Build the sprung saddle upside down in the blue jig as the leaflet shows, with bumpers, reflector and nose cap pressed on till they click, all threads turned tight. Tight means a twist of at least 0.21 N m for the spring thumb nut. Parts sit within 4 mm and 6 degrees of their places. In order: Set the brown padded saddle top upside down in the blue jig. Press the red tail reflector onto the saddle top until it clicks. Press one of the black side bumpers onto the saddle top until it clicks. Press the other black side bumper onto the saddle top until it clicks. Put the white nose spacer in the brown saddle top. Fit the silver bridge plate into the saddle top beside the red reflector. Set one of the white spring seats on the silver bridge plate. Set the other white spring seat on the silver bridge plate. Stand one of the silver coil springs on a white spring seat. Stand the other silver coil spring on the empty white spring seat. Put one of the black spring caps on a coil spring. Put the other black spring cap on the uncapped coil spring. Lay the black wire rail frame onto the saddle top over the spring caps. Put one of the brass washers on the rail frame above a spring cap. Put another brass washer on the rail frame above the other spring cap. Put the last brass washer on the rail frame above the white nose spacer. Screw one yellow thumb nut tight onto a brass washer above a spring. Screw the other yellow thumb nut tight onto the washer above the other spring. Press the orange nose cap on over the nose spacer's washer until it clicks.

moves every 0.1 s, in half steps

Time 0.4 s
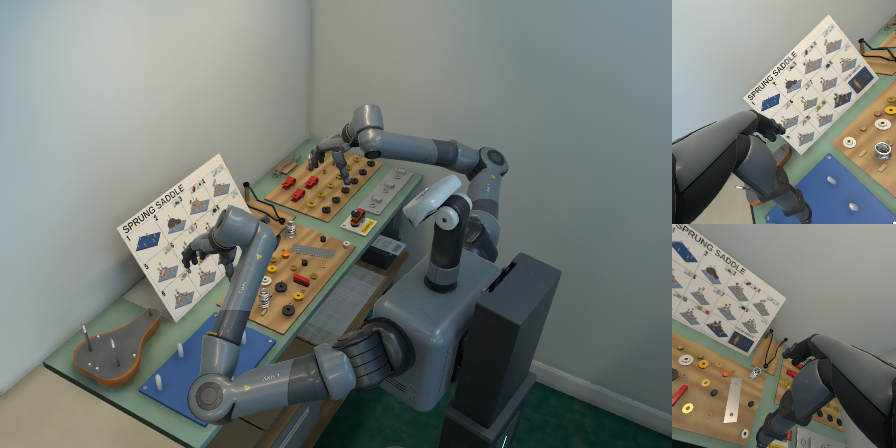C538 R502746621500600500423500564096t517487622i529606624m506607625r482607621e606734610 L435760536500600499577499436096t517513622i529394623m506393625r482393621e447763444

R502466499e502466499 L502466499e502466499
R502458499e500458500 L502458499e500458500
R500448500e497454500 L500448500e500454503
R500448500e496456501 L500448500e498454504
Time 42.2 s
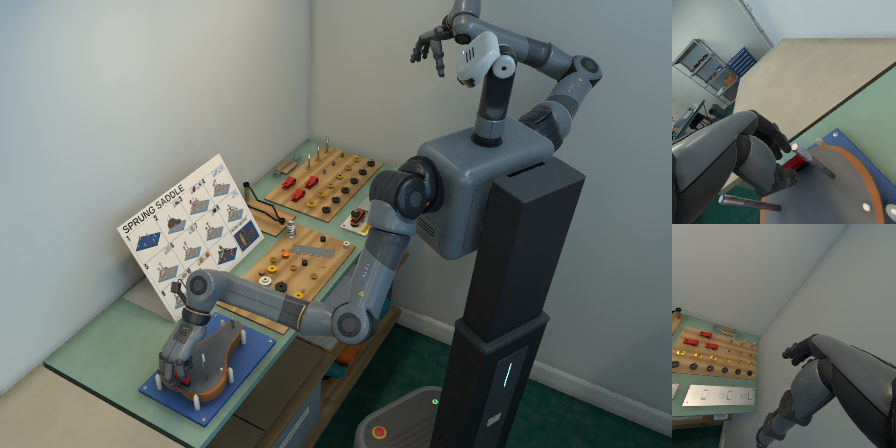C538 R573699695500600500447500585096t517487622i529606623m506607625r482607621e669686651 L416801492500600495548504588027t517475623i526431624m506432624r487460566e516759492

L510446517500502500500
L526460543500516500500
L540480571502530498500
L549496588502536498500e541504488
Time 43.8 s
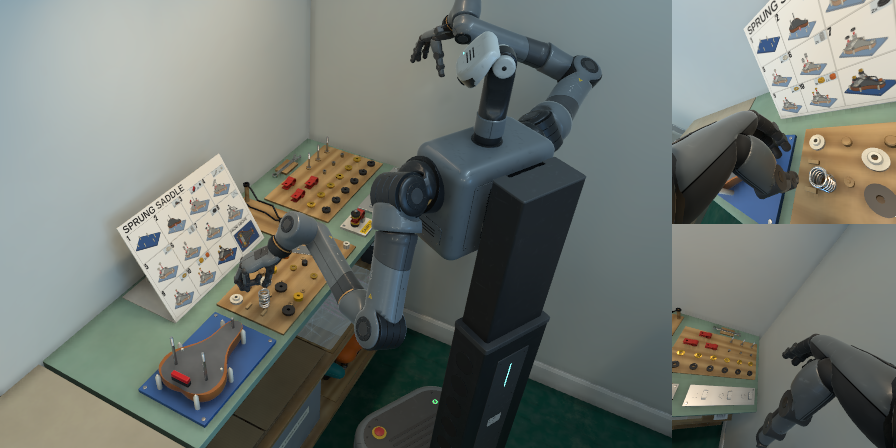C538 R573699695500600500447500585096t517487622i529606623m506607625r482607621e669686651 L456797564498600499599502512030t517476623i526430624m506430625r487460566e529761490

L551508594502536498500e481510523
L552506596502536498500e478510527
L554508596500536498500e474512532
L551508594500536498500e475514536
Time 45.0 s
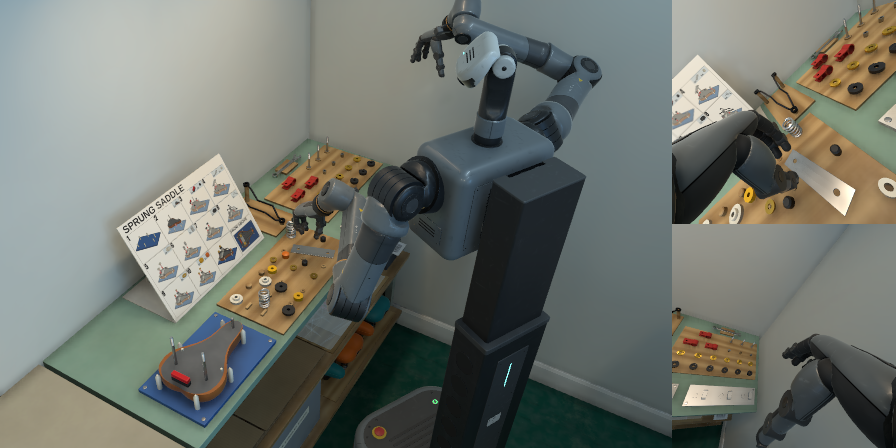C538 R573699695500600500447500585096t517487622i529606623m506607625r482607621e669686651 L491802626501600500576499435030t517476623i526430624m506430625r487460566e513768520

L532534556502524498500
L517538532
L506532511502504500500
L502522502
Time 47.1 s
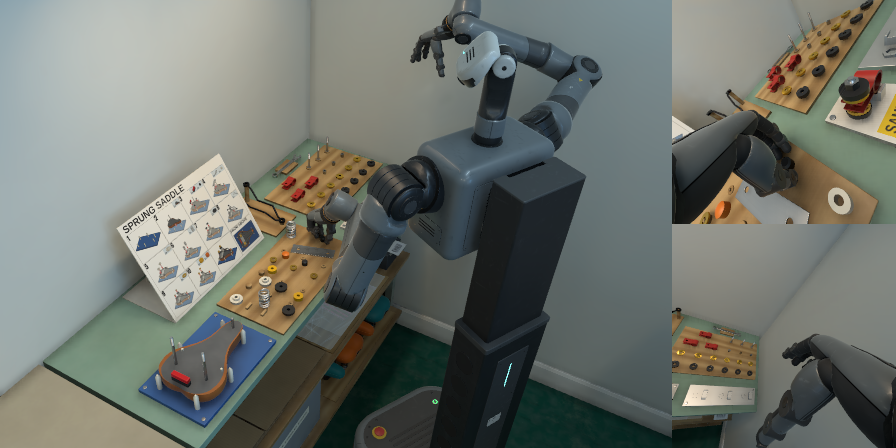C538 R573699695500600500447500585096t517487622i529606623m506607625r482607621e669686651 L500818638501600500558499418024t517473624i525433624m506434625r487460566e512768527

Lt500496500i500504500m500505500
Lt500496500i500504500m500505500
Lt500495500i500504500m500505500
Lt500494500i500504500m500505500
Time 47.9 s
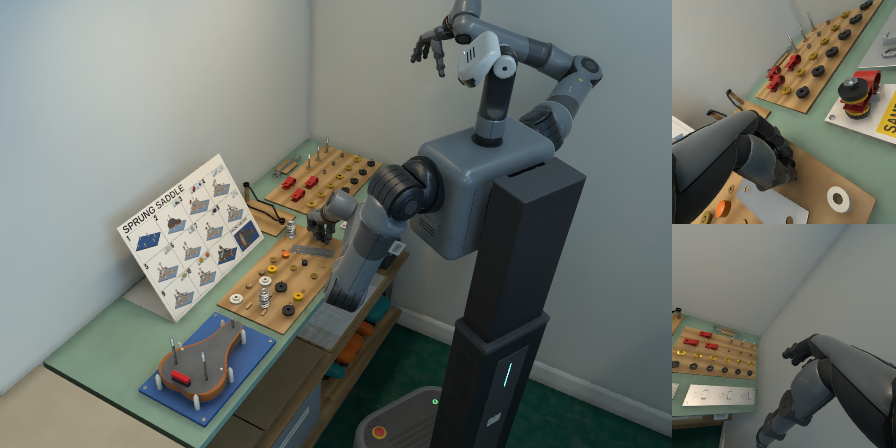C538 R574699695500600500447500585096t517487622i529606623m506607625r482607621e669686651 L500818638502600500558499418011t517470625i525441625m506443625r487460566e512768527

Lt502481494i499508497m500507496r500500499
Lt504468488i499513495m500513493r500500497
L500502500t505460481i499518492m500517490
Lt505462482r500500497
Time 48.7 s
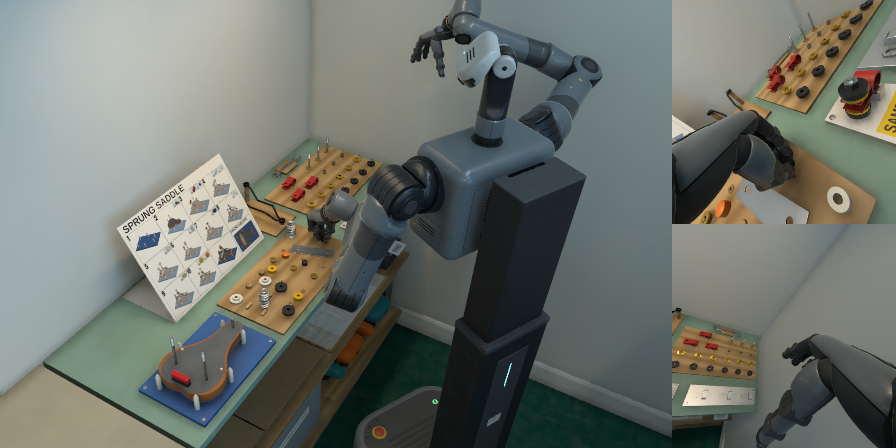C538 R574699695500600500447500585096t517487622i529606623m506607625r482607621e669686651 L500818638501600500558499418007t516467624i525441625m506444624r487460561e512768527

L500488502r500500497
L498474500
L495460493t505470487i499517493m500514492r500499498
L494452483t505474490i499515494m500512494r500499498
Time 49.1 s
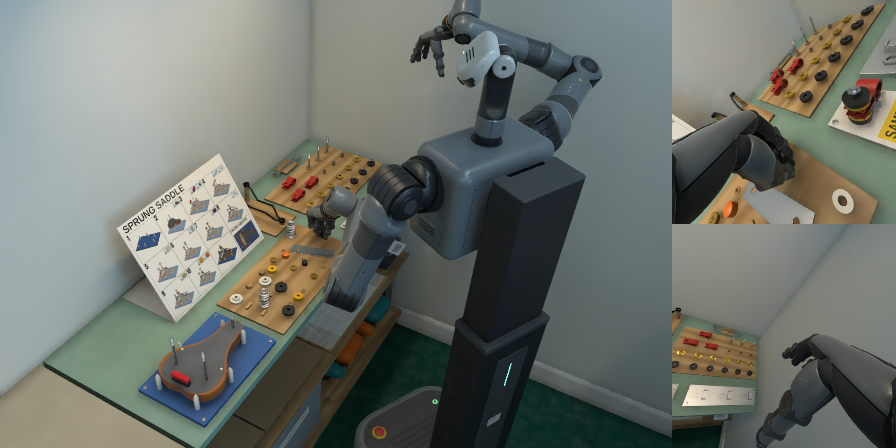C538 R573699695500600500447500585096t517487622i529606623m506607625r482607621e669686651 L499813637502600500558499418007t516466624i525441625m506444624r487459558e511768527

L482458460500504500500e478488459
L471468435500510500500r500499499
L464480416500512500500t504472489i499516494m500513493r500498499
L461486406502510500500t505469486i499518492m500514492
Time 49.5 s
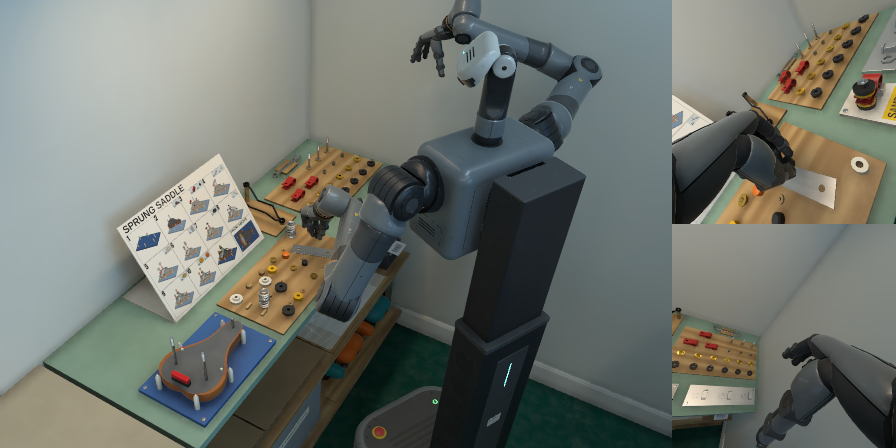C538 R573699695500600500447500585096t517487622i529606623m506607625r482607621e669686651 L494806624501600500553500415007t517467624i525441625m506444624r487458556e507764513

L459490405502510500500t505466484i498519492m500516491r500499500
L459492407500512500500t505464483i498520491
L459492407500512500500
L459492405500510500500i498521491
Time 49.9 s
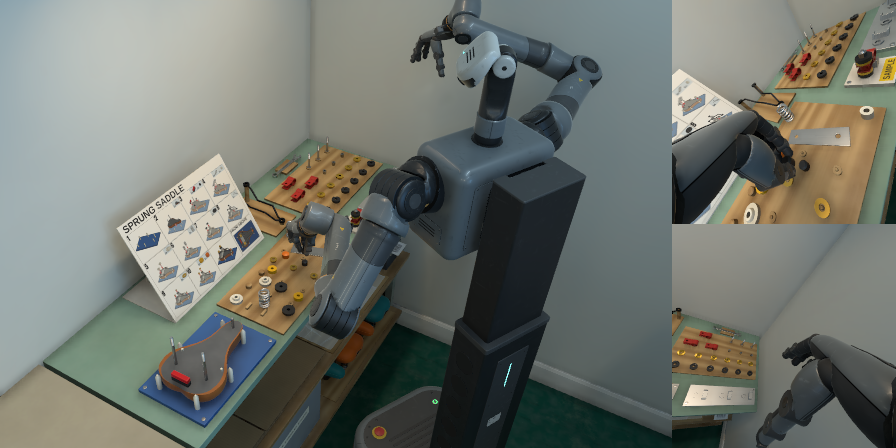C538 R573699695500600500447500585096t517487622i529606623m506607625r482607621e669686651 L485804604501600502546501411007t517466624i525441625m506445624r486457556e504753492

L459492405500510500500
L459490405500512500500
L461490406500512500500
L459492407500510500500
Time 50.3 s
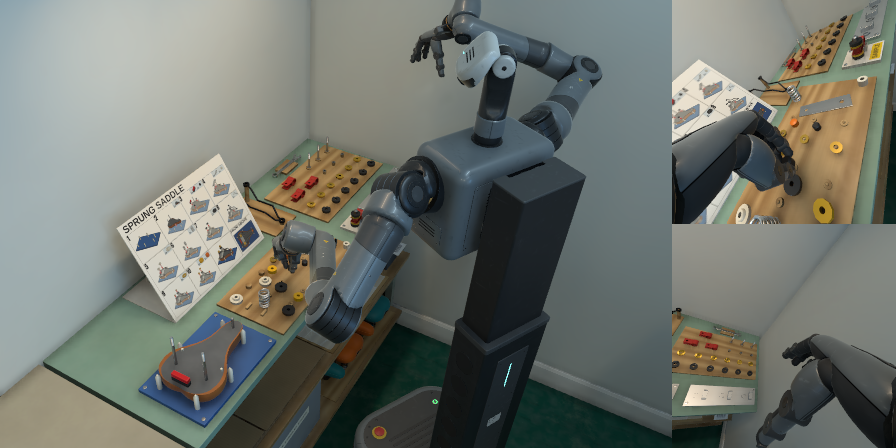C538 R573699695500600500447500585096t517487622i529606623m506607625r482607621e669686651 L476802583502600502538501407007t516466624i525441625m506445624r486457556e503734474

L459492407500510500500
L459492407498510500500
L459492405498510500500
L459492407500512500500
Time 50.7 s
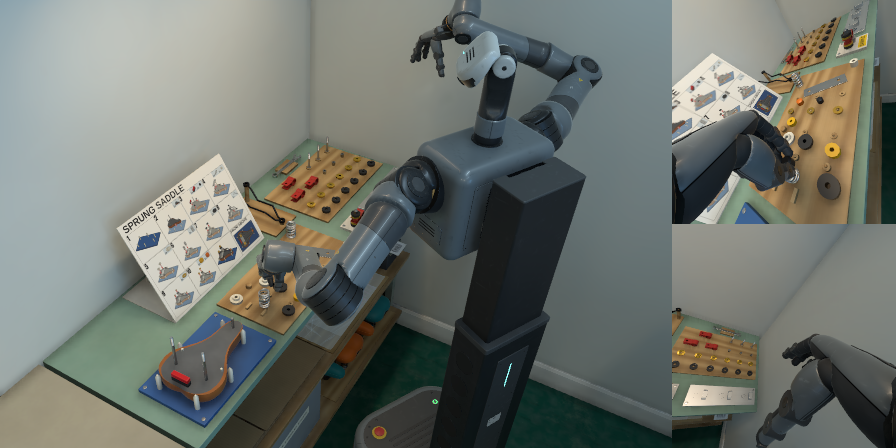C538 R573699695500600500447500585096t517487622i529606623m506607625r482607621e669686651 L467800562502600502531501405007t516466624i525440625m506445624r486457556e502709465

L463494422500510502500e508434487
L471496437500506500500e545510476
L476494441500506500500e557530472
L474494431498508500500e555528476
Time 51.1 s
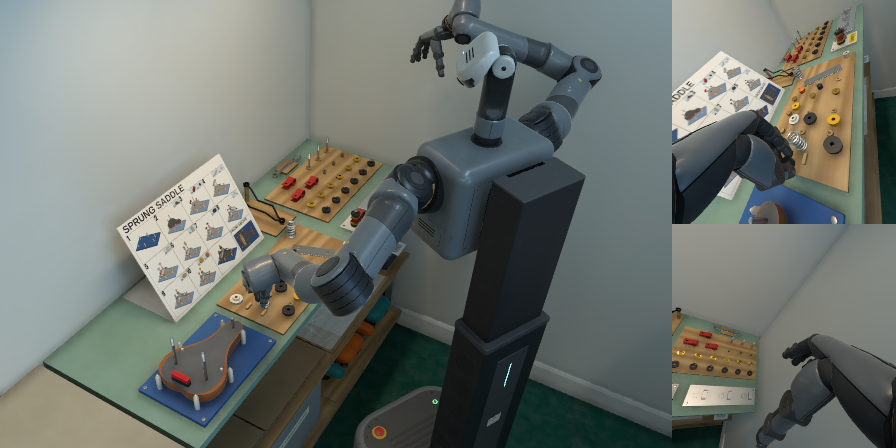C538 R573699695500600500447500585096t517487622i529606623m506607625r482607621e669686651 L460798547501600503525503403007t516466624i525440625m506445624r486457556e508703461

L464494414498510500500e564544479
L459492407500512498500e567564487
L459490407502512498500e558574498
L461492406500512498500e544576510
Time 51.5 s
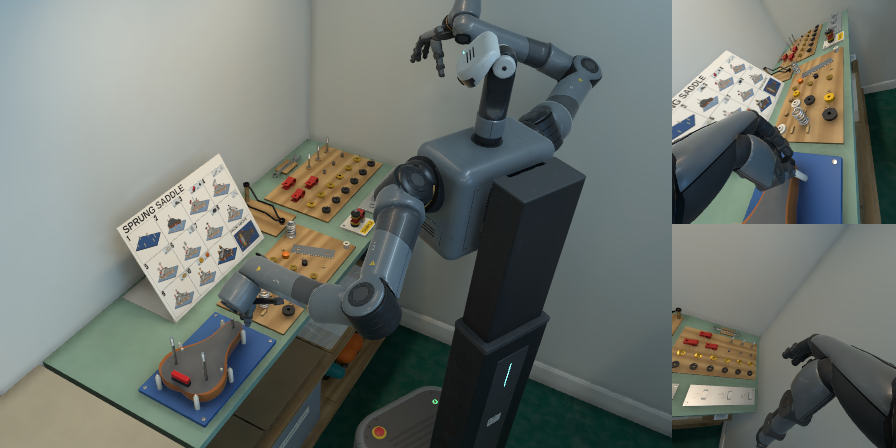C538 R573699695500600500447500585096t517487622i529606623m506607625r482607621e669686651 L451796528501600504517503401007t516466624i525440625m506445624r486457556e521716458

L461492404498512500500e529574518
L461494406500512500500e511570525
L461500408500510498500e489548524
L468516428498508498500t506466484i498522490e476524517
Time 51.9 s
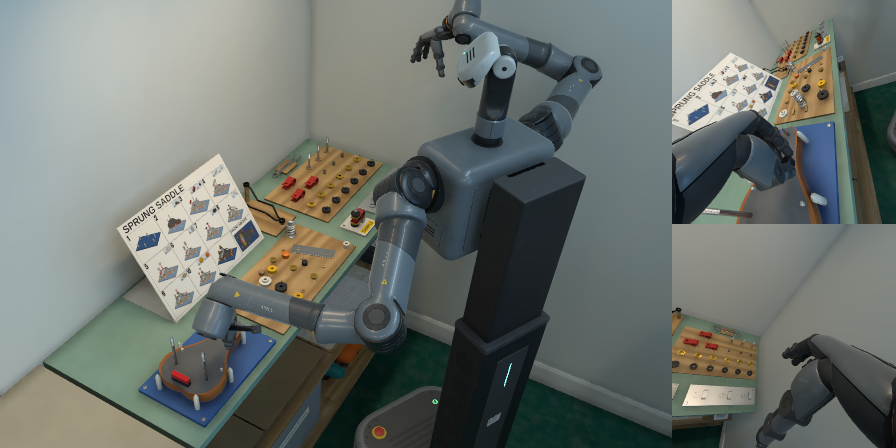C538 R574699695500600500447500585096t517487622i529606623m506607625r482607621e669686651 L443795507501600505508505400007t516466624i525440625m506445624r486457556e525729463

L477534449498506498500e474514514
L488540471
L494534489t505468486i498520491m500514492
L500522498
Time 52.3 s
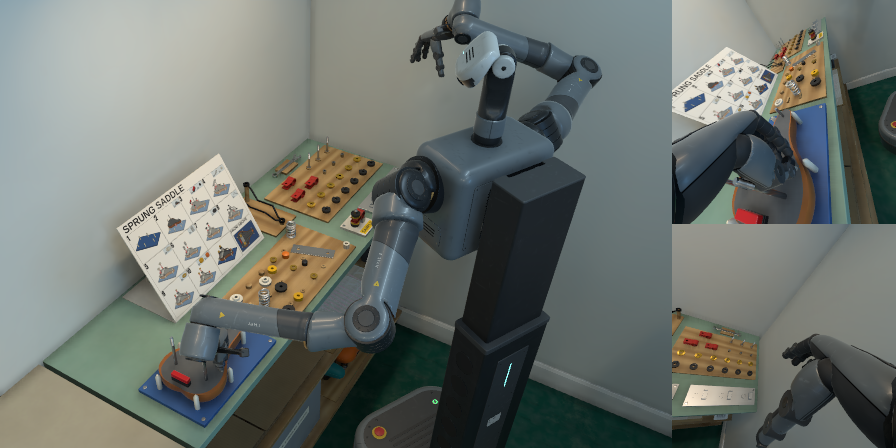C538 R573699695500600500447500585096t517487622i529606623m506607625r482607621e669686651 L439802500502600504506504400007t517466624i525440625m506445624r486457556e521732465

L500512502t504475490i499517493m500511494
L500506500
hold
hold
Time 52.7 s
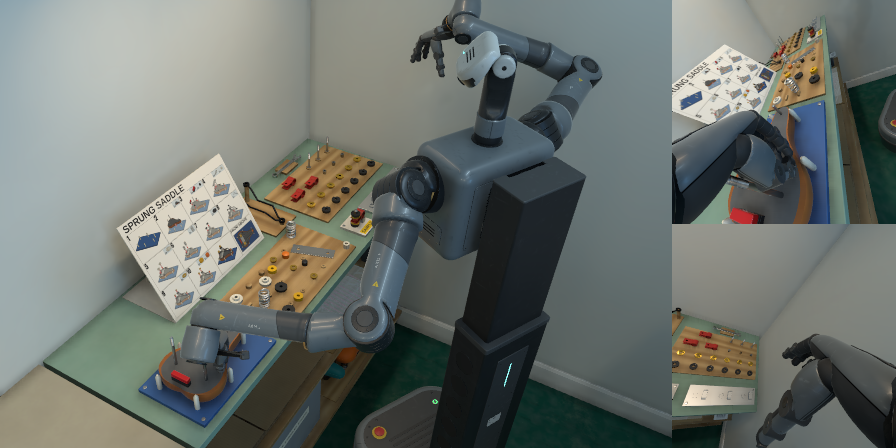C538 R573699695500600500447500585096t517487622i529606623m506607625r482607621e669686651 L439804500502600504506504400007t517466624i525440625m506445624r486457556e520733466

hold
L498504498504500497500
L498508498507500495500
L498508498508502497500
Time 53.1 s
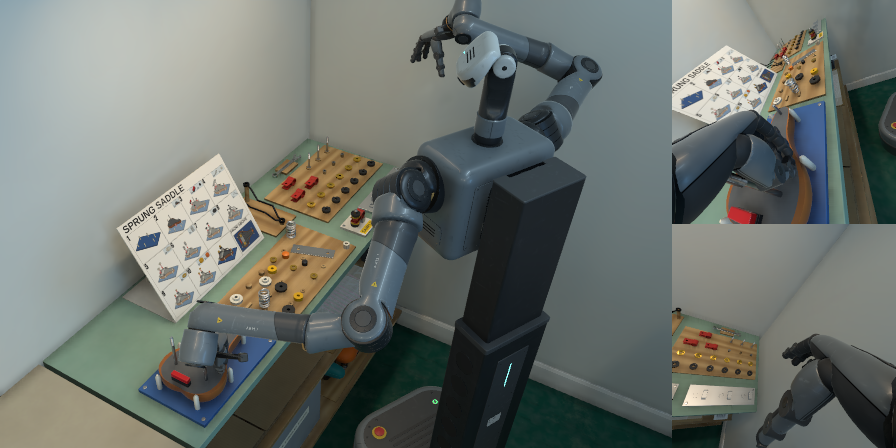C538 R574699695500600500447500585096t517487622i529606623m506607625r482607621e669686651 L439805500504600506506506400007t518466624i525440625m506445624r486457556e519734467

L498508500
L500506500500500500500
Lt502475491
hold
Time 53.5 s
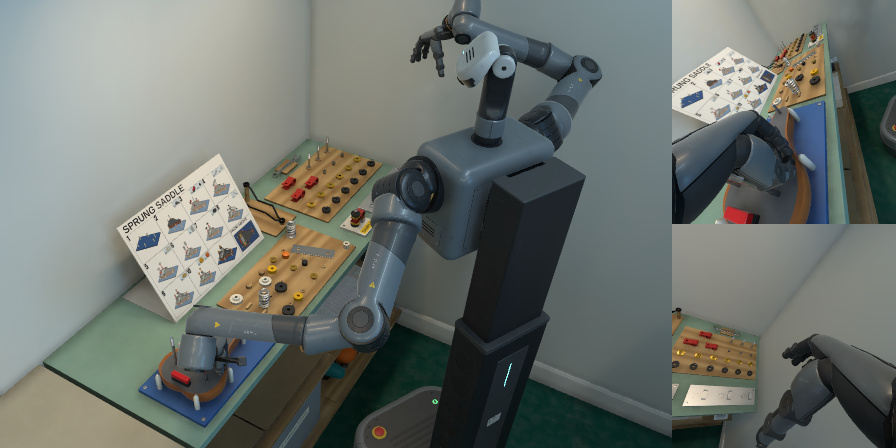C538 R573699695500600500447500585096t517487622i529606623m506607625r482607621e669686651 L439806500504600508505508400007t518466624i525440625m506445624r486457556e519735468

hold
hold
L500506500498500502500
L500512500499500504500
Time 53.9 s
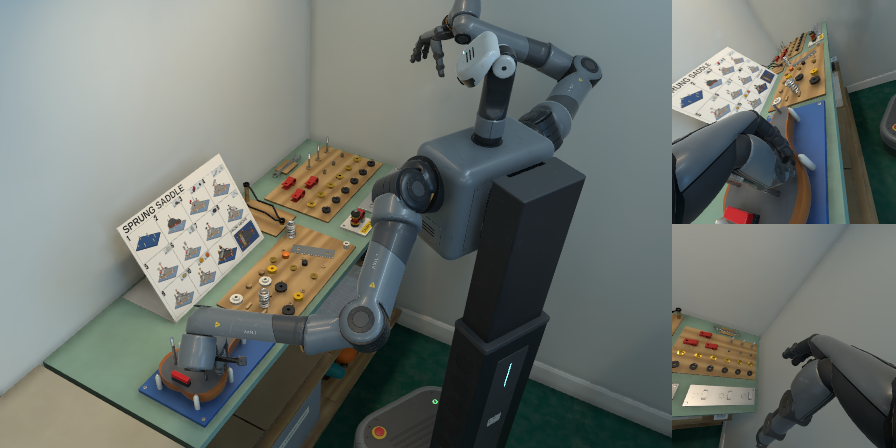C538 R573699695500600500447500585096t517487622i529606623m506607625r482607621e669686651 L439807500503600507505507400007t517467624i525440625m506445624r486457556e519735468

L500514500
L500518500t502473489i499518492
L500524500t503470487i498520492m500513493
L500530500t504465483i498519492m500515491
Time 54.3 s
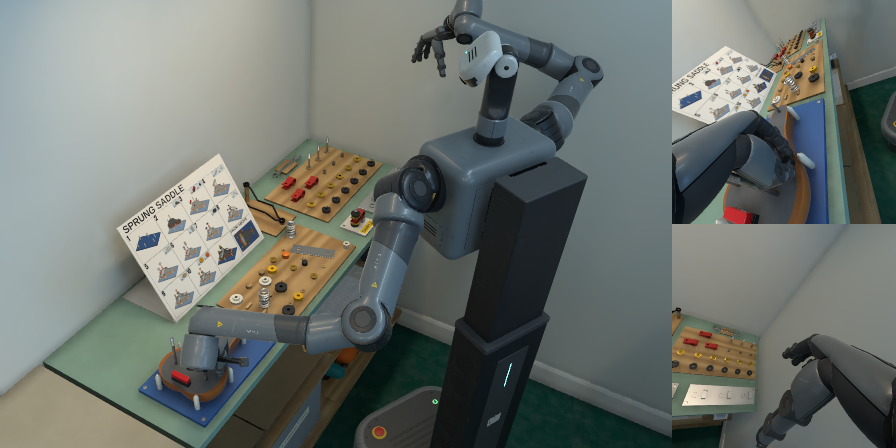C538 R574699695499600500447500585096t517487622i529606623m506607625r482607621e669686651 L439807500502600507505507400007t517466624i525440625m506445624r486457556e519735468

L500532500t505464482m500516491
L500530500
L500520500
L500510500
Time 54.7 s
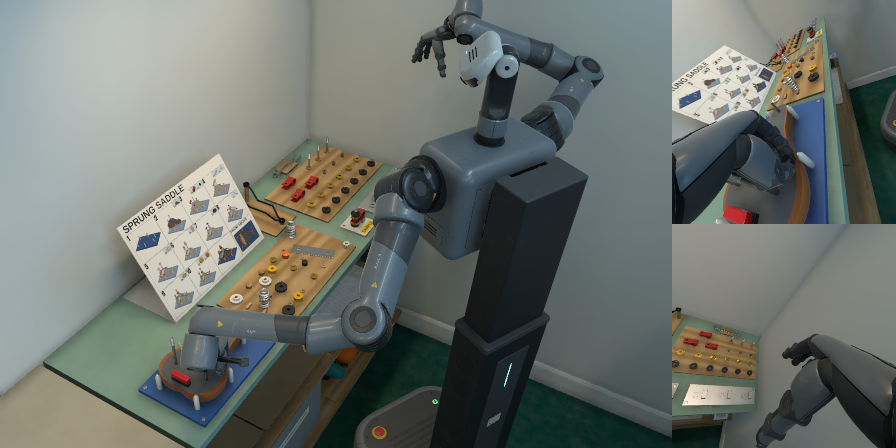C538 R574699695499600500447500585096t517487622i529606623m506607625r482607621e669686651 L439807500502600506505506400006t517465623i525439625m506445624r486457556e519735468

L500502500
L500498500
L500496502
hold
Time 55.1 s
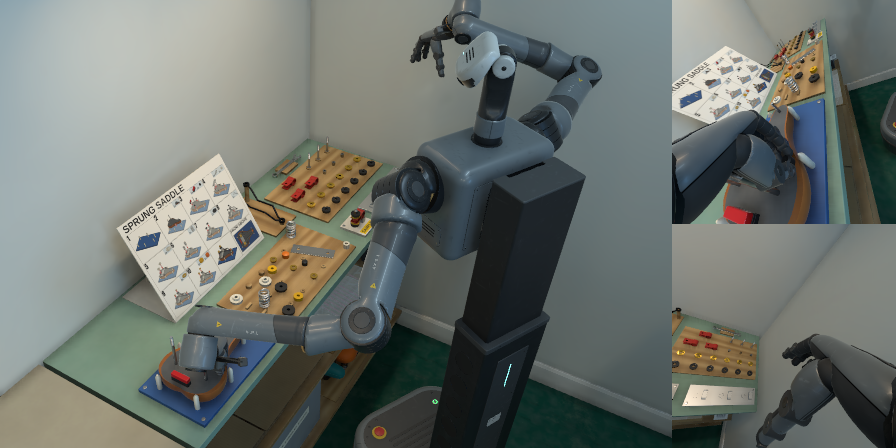C538 R573699695500600500447500585096t517487622i529606623m506607625r482607621e669686651 L439807500502600507505507400006t517465623i525439625m506445624r486457556e519735468

Lt503472488i499518494m500513493
L500498500t503475490i499516494m500511494
hold
hold
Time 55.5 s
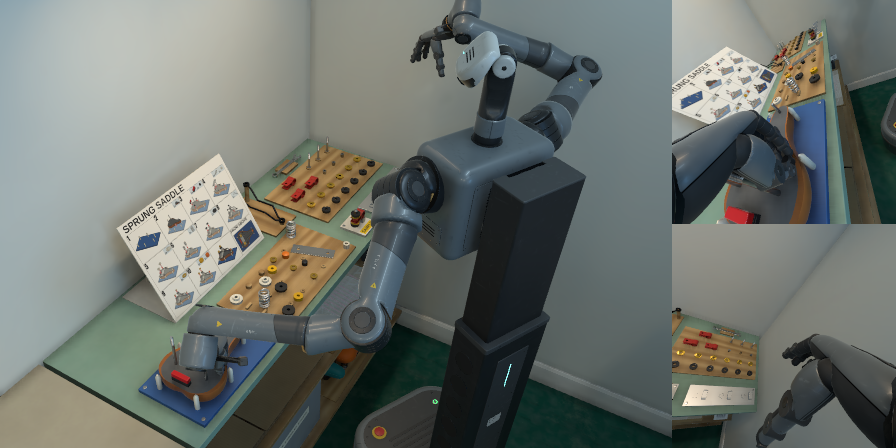C538 R573699695500600500447500585096t517487622i529606623m506607625r482607621e669686651 L439806500502600507505507400007t517465623i525439625m506445624r486457556e519735467

hold
Lt501486496i499508498m500506498
Lt500499500i500499500m500501500
Lt500501500m500499500
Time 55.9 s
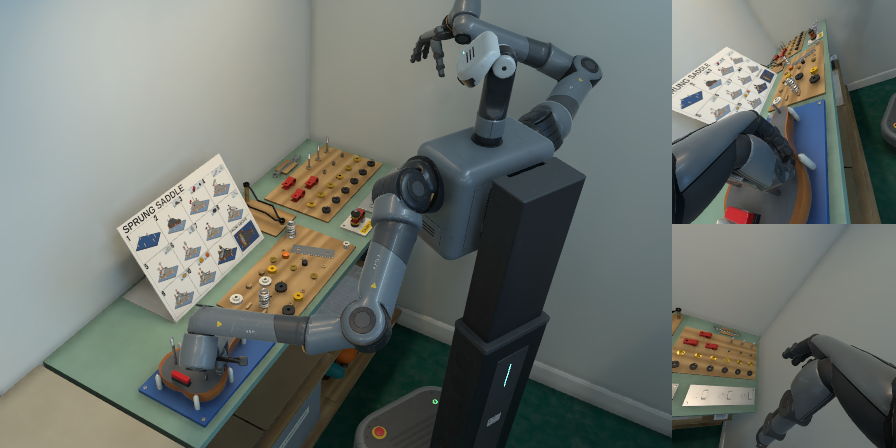C538 R573699695500600500447500585096t517487622i529606623m506607625r482607621e669686651 L439806500502600507505507400008t517466624i525438626m506444625r486457556e519735467

Lt500501500i500498500m500499500
Lt500501499i500498499m500498499
Lt500502499i500498499m500497499
Lt500507499i501493499m500489499r500502504
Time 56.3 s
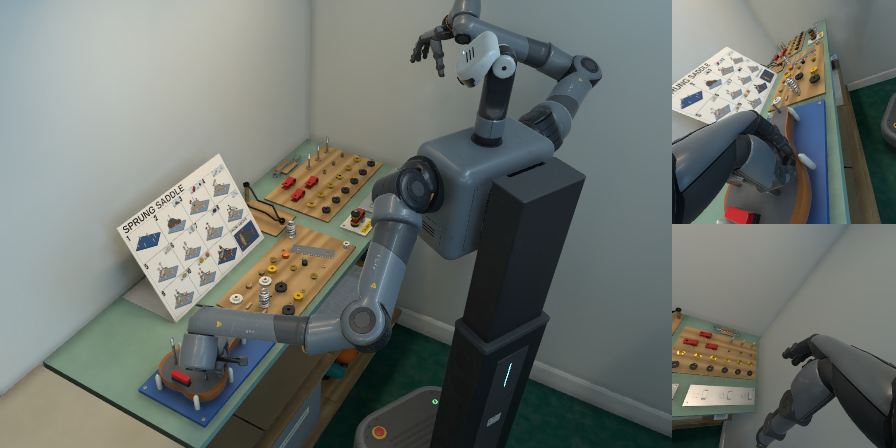C538 R573699695500600500447500585096t517487622i529606623m506607625r482607621e669686651 L439806500502600507505507400013t517468623i525436625m506442624r486457556e519735467

Lt500507500i500495500m500489500r500503506
Lt500504500i500498500m500493500r500502507
Lr500501506
L500498500m500501500r500500504
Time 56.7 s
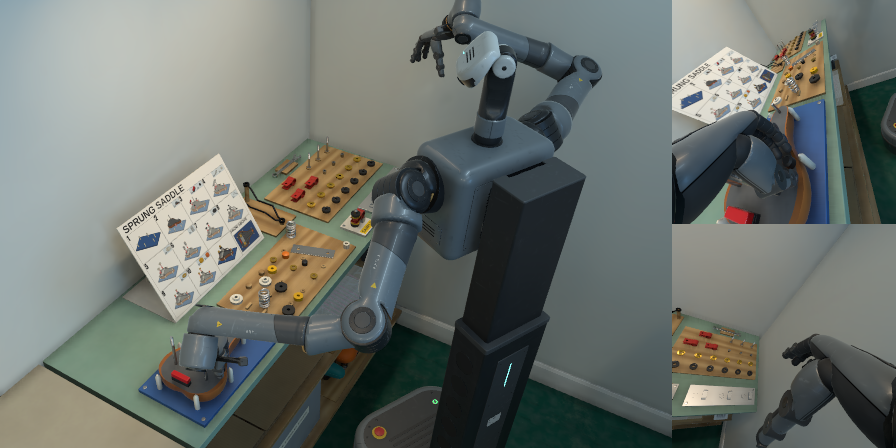C538 R573699695500600500447500585096t517487622i529606623m506607625r482607621e669686651 L439806500502600507505507400025t517474623i525432625m506432624r487460564e519735467

L500494500r500500503
L500492500
L500494500
hold
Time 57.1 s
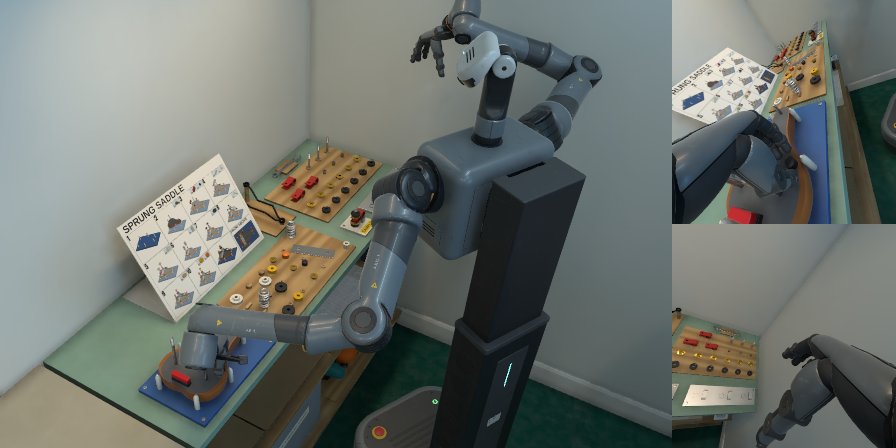C538 R573699695500600500447500585096t517487622i529606623m506607625r482607621e669686651 L439805500502600507505507400025t517474623i525432625m506433624r487460566e520735467

hold
hold
hold
L505504503492500501500
L507506507484500502500t499499500i500503500m500502500
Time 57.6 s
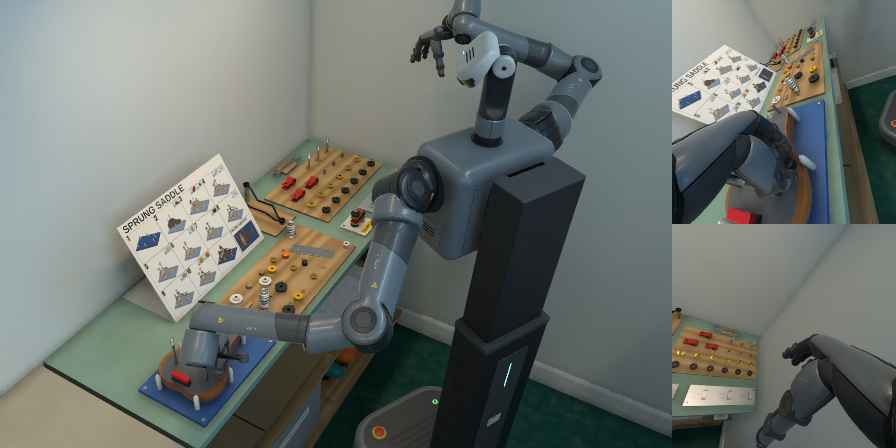C538 R573699695500600500447500585096t517487622i529606623m506607625r482607621e669686651 L439806500502600503505503400025t517474623i525433625m506433624r487460566e520734467

L505504507t499496500i500505500m500504500
L503502504496500501500i500505500m500504500
Li499505500m500504501
Lt500497501i499505500m500504501
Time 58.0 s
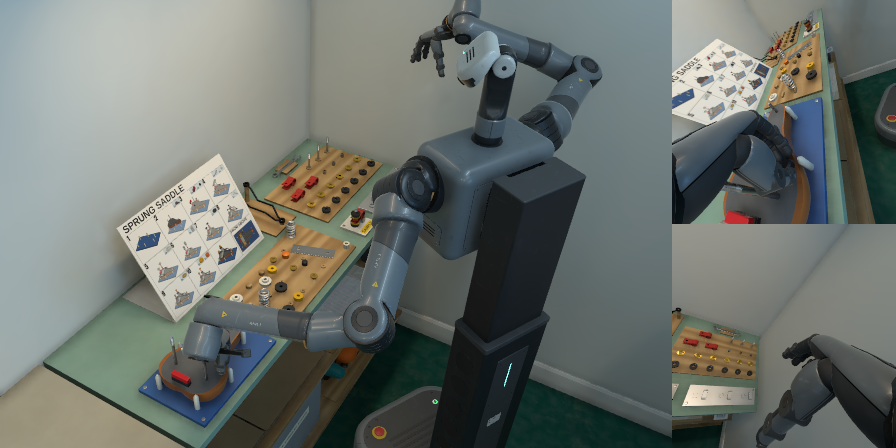C538 R573699695500600500447500585096t517487622i529606623m506607625r482607621e669686651 L440806501501600500505500400016t516470623i525438625m506437625r487460566e521733466

Lt500497500i499505500m500505500
Lt500496500i499506499m500506499
Lt501500500i499506500m500506500
Lt501492498i500504499m500504498
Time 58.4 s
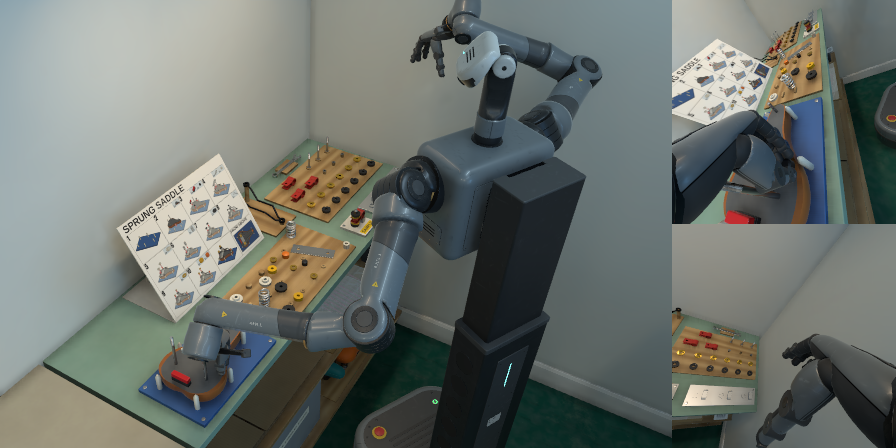C538 R573699695500600500447500585096t517487622i529606623m506607625r482607621e669686651 L440806501501600500505500400011t517471624i524443625m506442626r487460566e521733466

Lt503478492i499509496m500508495r500500498
Lt504465485i499514493m500513492r500500497
Lt504464483i499516492m500515491
Lt503472489i499513495m500513494r500500497
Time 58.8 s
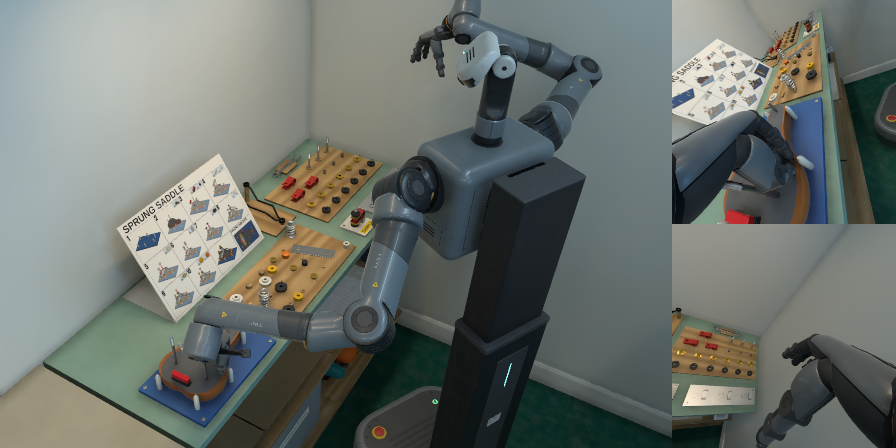C538 R573699695500600500447500585096t517487622i529606623m506607625r482607621e669686651 L440806501501600500505500400003t517463622i524445624m506441625r487460564e521733466

Lt503477491i499511495m500512494r500500497
Lm500516492
Lt501487495i499507497m500514493r500500497
Lt500492497i500504498m500511494
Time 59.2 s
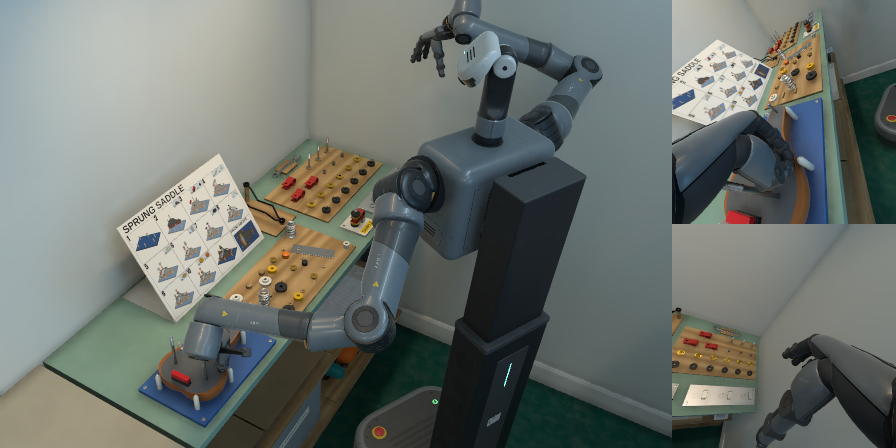C538 R574699695500600500447500585096t517487622i529606623m506607625r482607621e669686651 L440806501501600500505500400001t517461621i524447623m506441625r487460560e521733466

Lt500497499i500502499m500509496r500499499
L496508501t499501501i500499501m500506498r500499501
L494512503500500498500t499501501i500498501r500500502
L496516503
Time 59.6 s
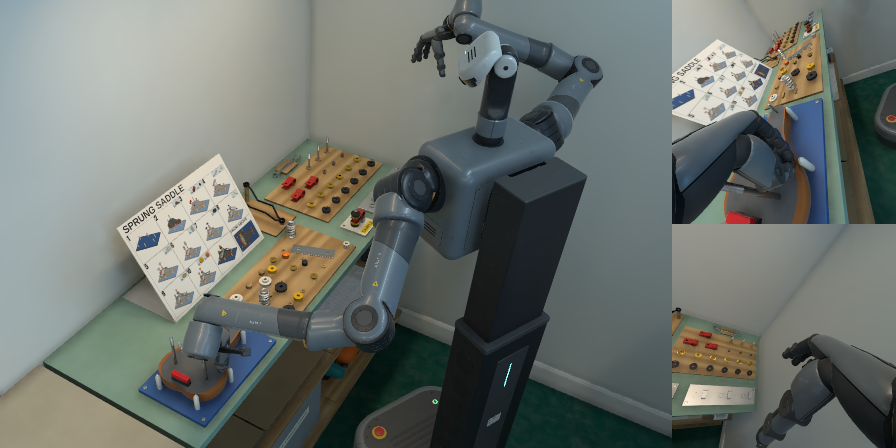C538 R574699695499600500447500585096t517487622i529606623m506607625r482607621e669686651 L440806501502600500505499400003t517465623i524446624m506443624r487459561e520733466

L496522501m500503498r500500502
L496528499
L496532499t500497499i500501500m500502499r500500502
L496536501
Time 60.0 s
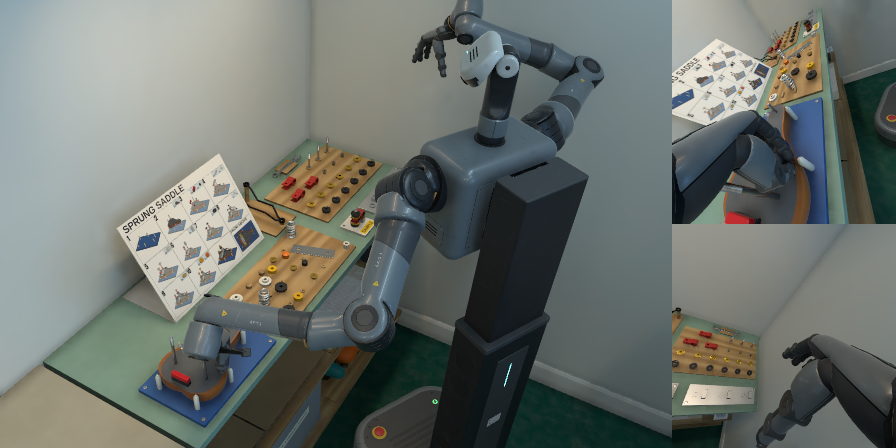C538 R575699695499600500447499585096t517487622i529606623m506607625r482607621e669686651 L440806501501600499505499400005t518466623i524446624m506443623r487459563e519734467

L496540499
L496540499
L496528499t499492498
L496518499t500490498m500504499
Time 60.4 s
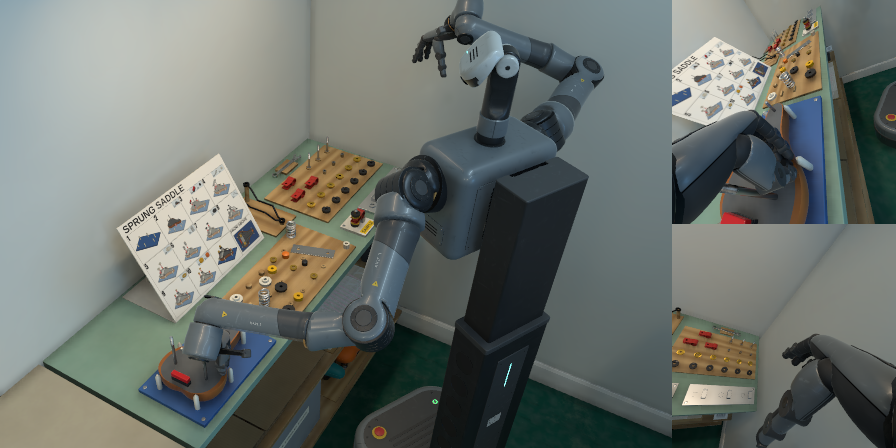C538 R575699695499600500447499585096t517487622i529606623m506607625r482607621e669686651 L440807501501600499505499400009t518469623i524445624m506442624r487459563e519734467

L496508499e499494496
L496500499t500488497i500503498m500505498r500500499
L496496501
L498494500t500487496i500505498m500506497
